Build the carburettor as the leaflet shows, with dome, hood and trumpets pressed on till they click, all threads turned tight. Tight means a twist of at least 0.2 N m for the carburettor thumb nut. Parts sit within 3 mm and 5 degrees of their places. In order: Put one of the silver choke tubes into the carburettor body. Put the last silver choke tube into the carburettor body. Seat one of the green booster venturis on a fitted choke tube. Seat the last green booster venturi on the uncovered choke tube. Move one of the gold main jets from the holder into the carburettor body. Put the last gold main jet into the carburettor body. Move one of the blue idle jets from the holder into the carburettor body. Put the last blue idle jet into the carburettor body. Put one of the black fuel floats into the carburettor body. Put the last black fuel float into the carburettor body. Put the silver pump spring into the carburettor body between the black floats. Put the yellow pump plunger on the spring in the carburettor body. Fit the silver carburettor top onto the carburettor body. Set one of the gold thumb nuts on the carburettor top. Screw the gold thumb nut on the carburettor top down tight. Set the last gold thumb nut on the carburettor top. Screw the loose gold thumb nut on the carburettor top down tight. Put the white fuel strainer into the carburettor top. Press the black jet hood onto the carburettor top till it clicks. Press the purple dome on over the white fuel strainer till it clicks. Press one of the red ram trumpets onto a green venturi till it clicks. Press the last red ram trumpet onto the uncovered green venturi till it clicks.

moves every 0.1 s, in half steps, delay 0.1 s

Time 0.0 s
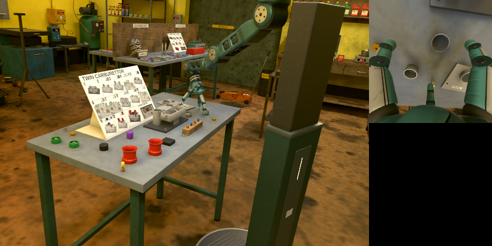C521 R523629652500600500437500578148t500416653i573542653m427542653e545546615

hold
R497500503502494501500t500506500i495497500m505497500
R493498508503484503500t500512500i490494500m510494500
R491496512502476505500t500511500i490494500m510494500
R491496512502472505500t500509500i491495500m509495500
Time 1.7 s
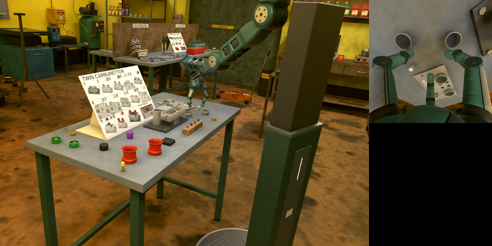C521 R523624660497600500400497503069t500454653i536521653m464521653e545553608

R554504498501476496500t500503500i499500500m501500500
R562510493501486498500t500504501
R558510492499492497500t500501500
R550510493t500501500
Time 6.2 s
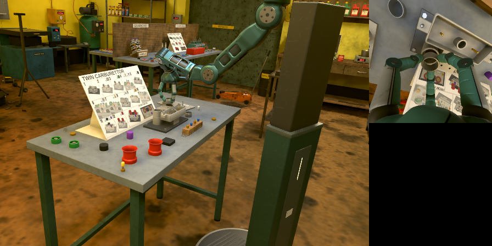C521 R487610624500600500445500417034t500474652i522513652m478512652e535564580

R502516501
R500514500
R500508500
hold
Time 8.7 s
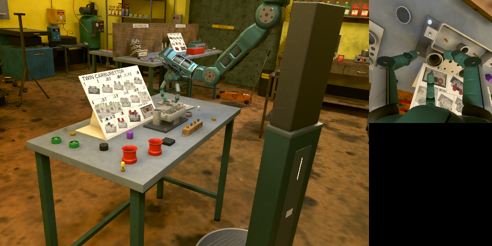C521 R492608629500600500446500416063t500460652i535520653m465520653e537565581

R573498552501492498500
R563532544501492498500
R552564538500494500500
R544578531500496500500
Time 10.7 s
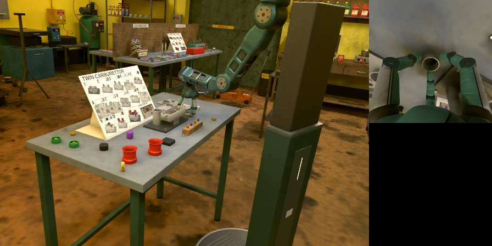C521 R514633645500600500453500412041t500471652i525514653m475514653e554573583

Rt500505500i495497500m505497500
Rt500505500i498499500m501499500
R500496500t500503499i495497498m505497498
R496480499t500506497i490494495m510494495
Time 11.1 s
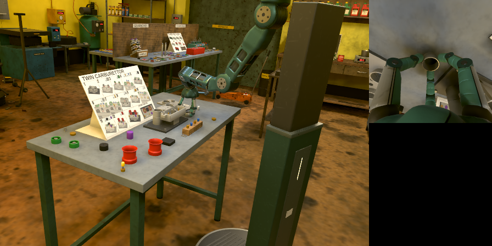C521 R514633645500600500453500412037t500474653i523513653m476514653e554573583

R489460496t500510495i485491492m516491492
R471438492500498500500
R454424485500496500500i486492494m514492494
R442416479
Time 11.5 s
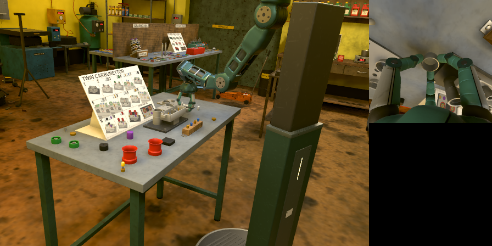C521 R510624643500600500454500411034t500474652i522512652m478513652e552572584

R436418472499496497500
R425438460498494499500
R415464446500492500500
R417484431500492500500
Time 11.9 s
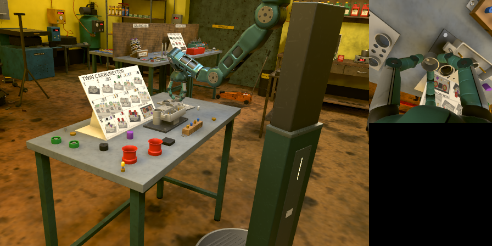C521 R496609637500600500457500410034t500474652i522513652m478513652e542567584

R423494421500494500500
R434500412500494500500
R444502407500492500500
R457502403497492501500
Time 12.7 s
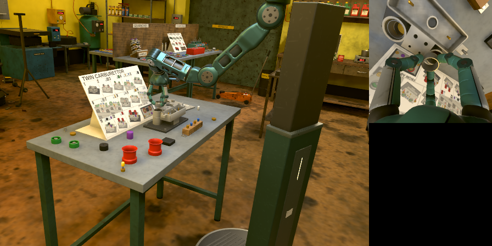C521 R474609601500600501465501406034t500474652i522513652m478513652e531564568

R498504493
hold
hold
R500504500
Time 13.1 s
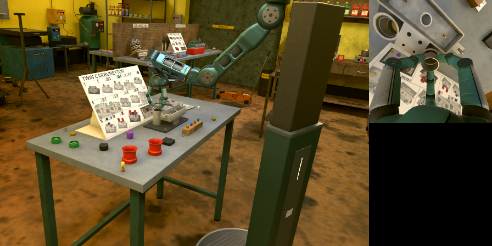C521 R474610600500600500466501406034t500474652i522513652m478513652e531564568

R500510500
R500516500
R500516500
R500514500
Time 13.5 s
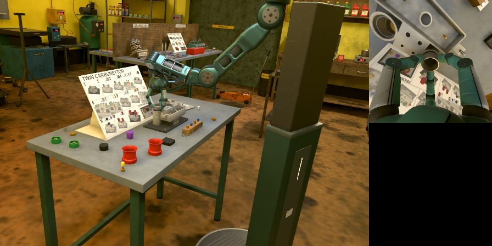C521 R474612600500600500466500406034t500474652i522513652m478513652e531564568

R500510500
hold
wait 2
Rt500505498i493496497m507496497
Rt500499500i499500500m501500500
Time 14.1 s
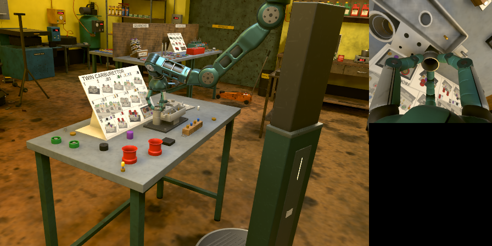C521 R474614600500600500466500406035t500474652i522513652m478513652e531564568

Ri501500500m499500500
Rt500499500i501501500m499501500
Rt500498500i502501500m498501500
Rt500497500i502501500m498501500
Rt500492500i508504500m493504500
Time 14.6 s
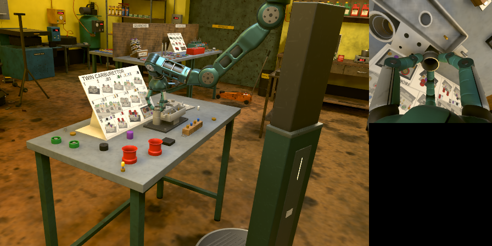C521 R474614600500600500466500406040t500471652i524514653m475514653e531564568

Rt500490500i510506500m491505500
hold
hold
hold
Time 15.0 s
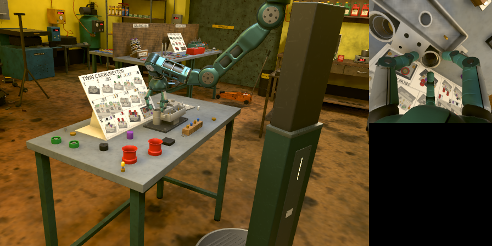C521 R474614600500600500466500406059t500462652i533519653m468519653e531564568

hold
R496490505500496500500
R491474512500490500500
R480462525500482500500
R470464540500472500500
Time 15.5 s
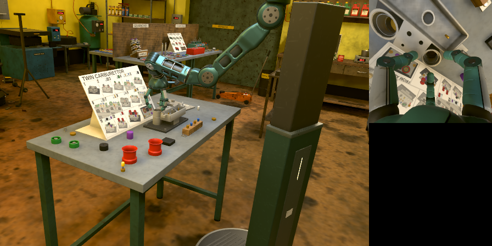C521 R472610602500600500470500405062t500461652i534520653m466519653e529563569

R466470547500468500500
R468476541500472500500
R480482527500480500500
R491492512
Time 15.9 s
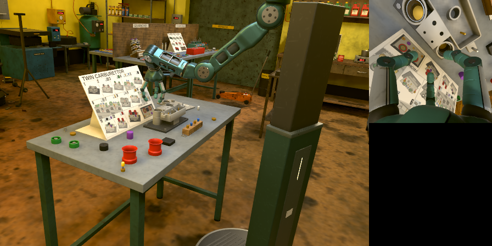C521 R466605609501600500488500401062t500461652i534520653m466519653e526559573

hold
hold
hold
B501500505
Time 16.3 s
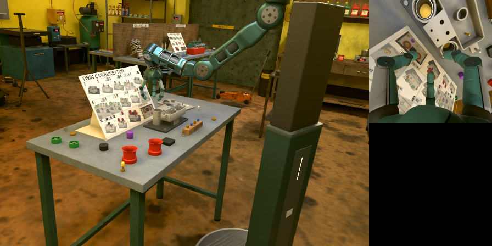C521 R465604611501600500493500400062t500461652i534520653m466519653e525558574

B504500513
B506500524
R498500499 B509500534
B511500544
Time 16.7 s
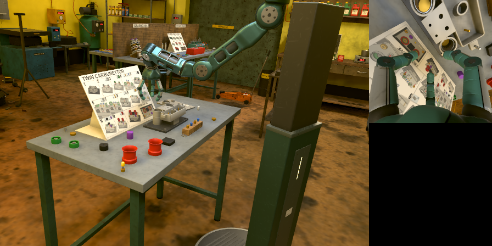C521 R462604608500600500496500400062t500461652i534520653m466519653e524558572

R497500497 B514501552
B515501560
B517501566
B518501572
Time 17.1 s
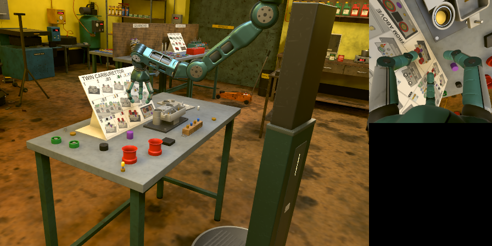C521 R448604588500600500513500401062t500461652i534520653m466519653e513558562

R501500498 B520501577
B521502581
B522502583
B522502584
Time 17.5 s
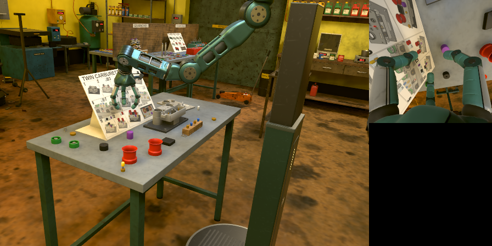C521 R437603563500600500532500405062t500461652i534520653m466519653e506558553

B522502583
B522502583
R501500498 B521502580
B520502576
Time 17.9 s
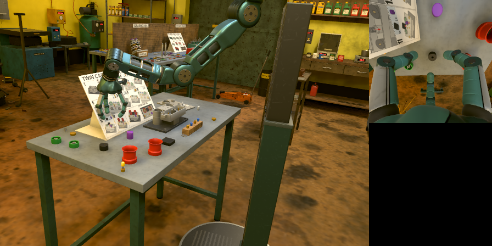C521 R428604526500600501557500418062t500461652i534520653m466519653e498558533

R500500500 B518502571
B517501565
B515501559
B514501552
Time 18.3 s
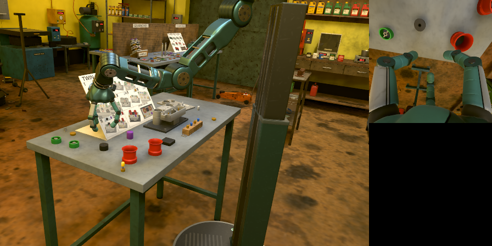C521 R429604498500600501572500431062t500461652i534520653m466519653e496558519

B511501544
R499500502 B509501534
B506501525
R501498503 B504501515
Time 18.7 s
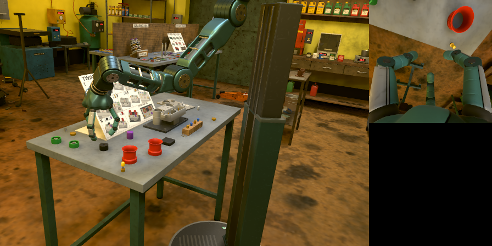C521 R432604483500600501579500439062t500461652i534520653m466519653e496558513

R501498504 B502501504
B504501489
R499500502 B510500471
B516500452
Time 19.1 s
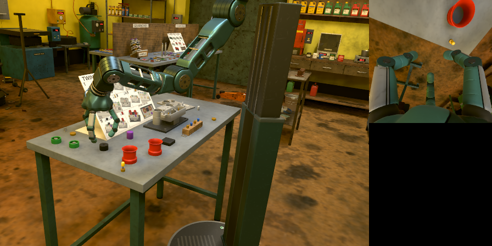C521 R432604481500600501580500441062t500461652i534520653m466519653e495558512

R492502504 B521499438
B524499430
R496502505 B526499427
B524499430
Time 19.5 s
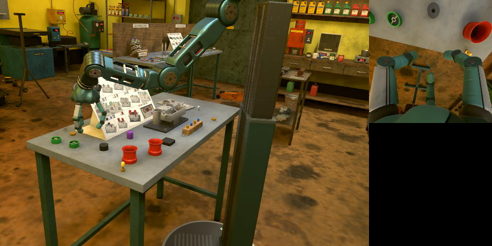C521 R414604501500600501570500429062t500461652i534520653m466519653e482558522

B521499437
B516499451
R503498497 B510500470
hold
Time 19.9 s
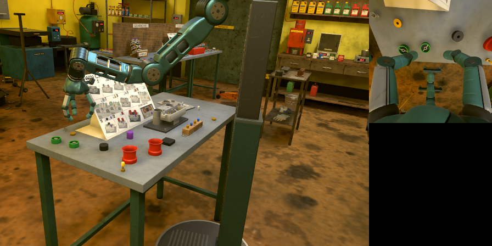C521 R398604527501600500557500418062t500461652i534520653m466519653e469558536

R503498492
hold
R503498499
R499500502
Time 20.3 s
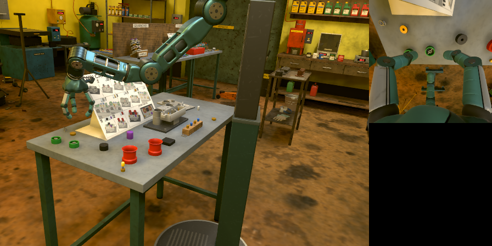C521 R397604530500600500555500417062t500461652i534520653m466519653e467558538

hold
hold
hold
hold
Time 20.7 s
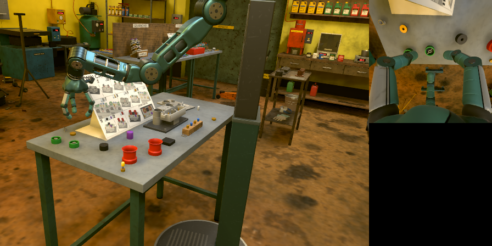C521 R397604530500600500556500417062t500461652i534520653m466519653e468558537

R487494502500490500500
R468490505500482500500
R454486511500474500500
R447484511500468500500
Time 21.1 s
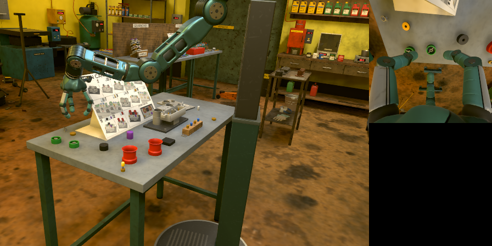C521 R393602530500600501562500422062t500461652i534520653m466519653e464555538

R445482510500466500500
R445482510500466500500
R443482509499466502500
R445482510499468502500
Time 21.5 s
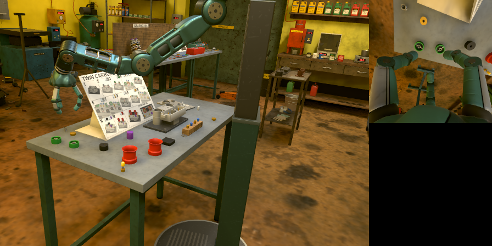C521 R382599532501600501580500440062t500461652i534520653m466519653e457547540

R452484508499472502500
R463488508499478502500
R479494505500488500500
hold
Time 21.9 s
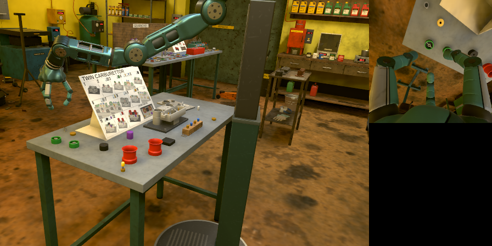C521 R373596534500600501589500454062t500461652i534520653m466519653e453541541

hold
R503500499499500502500
hold
R500500500
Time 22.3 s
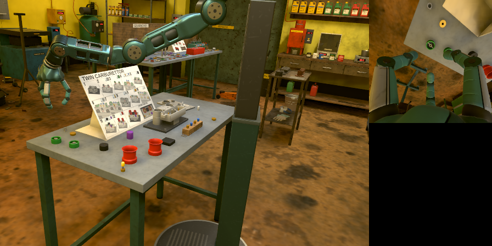C521 R372596534500600501590500456062t500461652i534520653m466519653e452541541

hold
R500508500e500506500
R500520500e500520500
R500536500e500534500
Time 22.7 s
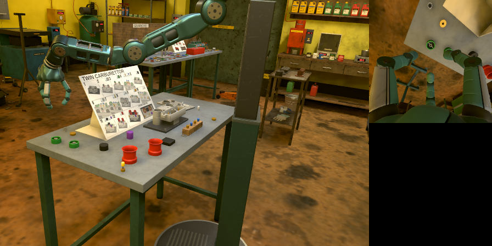C521 R372597534500600501590500456062t500461652i534520653m466519653e452542541

R500548500e500542500
R500552500e500542500
R500546500e500540500
R500540500e500540500
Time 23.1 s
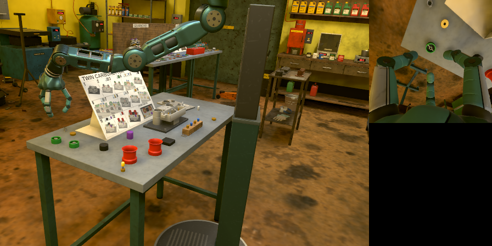C521 R372607534500600501590500456062t500461652i534520653m466519653e452551541

R500540500e500540500
R500538500e500540500
R500540500e500540500
R500538500e500540500
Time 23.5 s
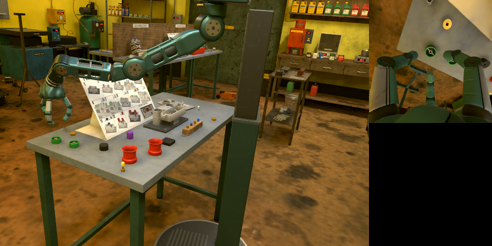C521 R372615534500600501590500456062t500461652i534520653m466519653e452559541

R500538500e500540500
R500540500e500542500
R500540500e500542500
R500532500e500542500
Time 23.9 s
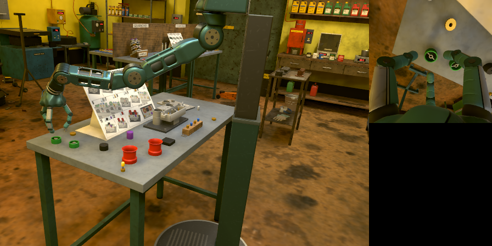C521 R372623534500600501590500456062t500461652i534520653m466519653e452566541

R500518500e500532500
hold
hold
hold
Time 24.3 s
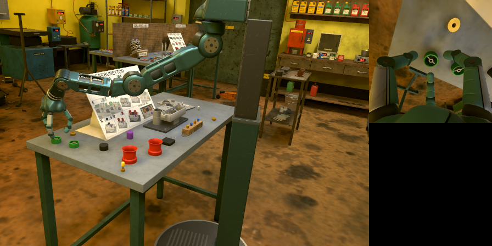C521 R372627534500600500590500456062t500461652i534520653m466519653e452572541

hold
hold
R501512492t500504501i495497500m505497500
R503524486
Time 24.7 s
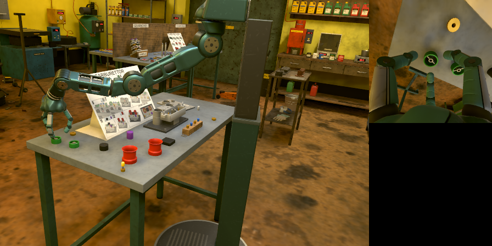C521 R372628534500600501590500456060t500462652i534519653m467519653e452572541

R502530488t500505500m505497500
R502530494t500506500i495497500m505497500
R500520500t500506500i495497500m505497500
Rt500506500i495497500m505497500
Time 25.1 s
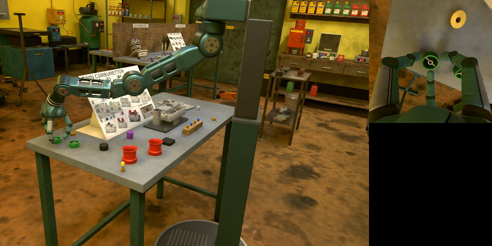C521 R373633532500600501590500456047t500468653i528516653m473516653e452571540

Rt500506500i495497500m505497500
Rt500506500i495497500m505497500
Rt500503500i495497500m505497500
Rt500503498i496498498m504497498
R500500500t500508496i491495495m510494495
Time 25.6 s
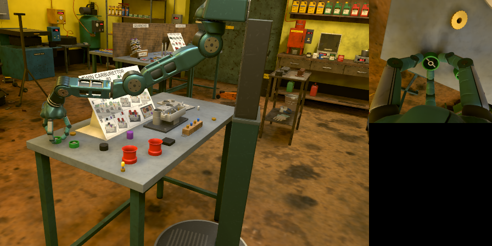C521 R372633532500600501590500456036t500474653i523513653m477513654e452571540

R500494500t500512495i486492493m514492493e500492500
R500480500m515492493e500480500
R500464500e500466500
R500452500e500460500
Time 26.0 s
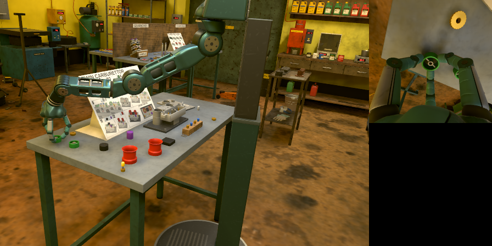C521 R372632532500600501590500456034t500474652i522513652m478513653e452570540

R500448500e502460501
R500454500500498500500e502462501
R500458500e502460501
R500460500e500458500
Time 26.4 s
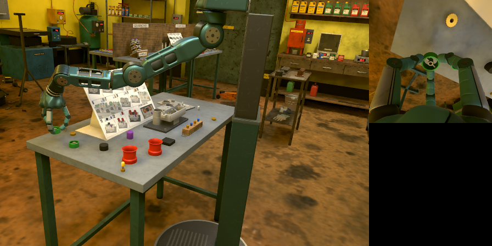C521 R372621532500600501590500457034t500474652i522513652m478513652e452559540

R500458500e500458500
R502460501e500458500
R502458501e500456500
R500456500e500454500
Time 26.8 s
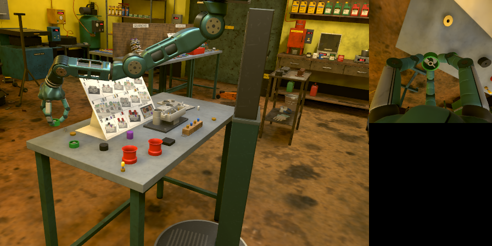C521 R372613532500600501590500457034t500474652i522513652m478513652e452553540

R500456500e500456500
R500458500e500456500
R500466500e500456500
R500478500e498464499
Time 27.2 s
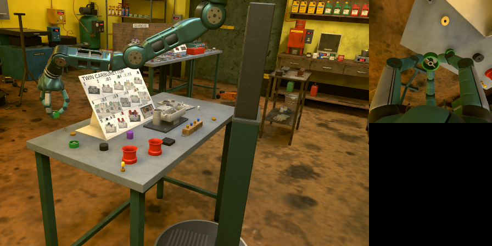C521 R372604532500600501590500457034t500474652i522513652m478513652e452543540

hold
hold
hold
hold
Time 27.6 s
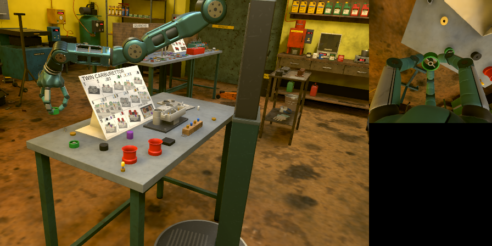C521 R373601532500600501590500457034t500474652i522513652m478513652e452539540

hold
R521496501500506500500
R544492503500512500500
R573490505500518500500
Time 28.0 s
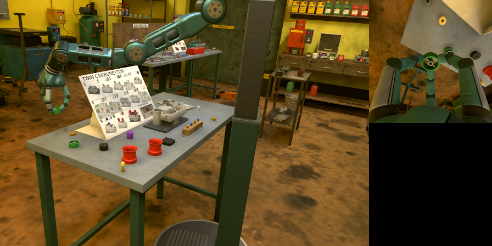C521 R375601532500600500589500454034t500474652i522513652m478513652e453541540

R590486510500522500500
R603490514500526500500
R608492518501528498500
R610498525499530497500
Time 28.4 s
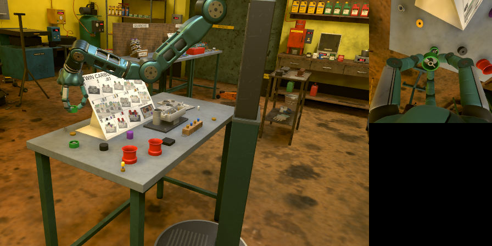C521 R394598534499600500580501440034t500474652i522513652m478513652e467558542

R607502528499530497500
R604506536501530498500
R605506540501530498500
R602508548501528498500
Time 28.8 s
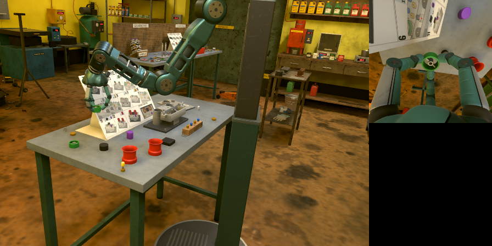C521 R416599541499600500566501425034t500474652i522513652m478513652e482570545

R598510553501524498500
R593512560501522496500
R589512565501520496500
R585512571501520498500
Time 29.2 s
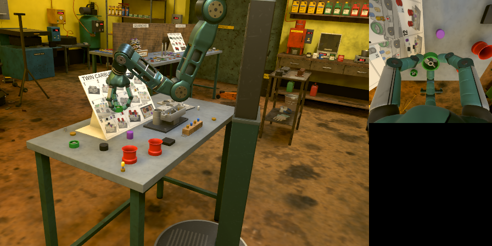C521 R439601554500600500550500413034t500474652i522513652m478513652e502579553

R581512576501520498500
R577512579501524498500
R572512582501530498500
R563510583500534500500
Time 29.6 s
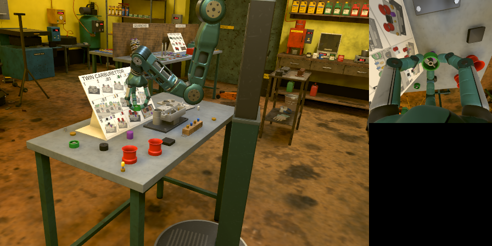C521 R453603568500600500537500407034t500474652i522513652m478513652e513581557

R555510582502536501500
R551510581503538499500
R547510581503538499500
R542508583501538498500
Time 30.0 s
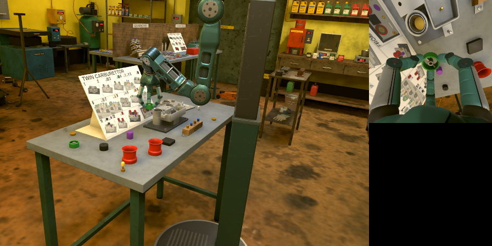C521 R465605585500600500511500401034t500474652i522513652m478513652e522582559

R540510583501536498500
R530516569503528499500i488492495m514491493
R520520545503518499500i488492495m514491493
R507514522502510501500i488492495m514491493
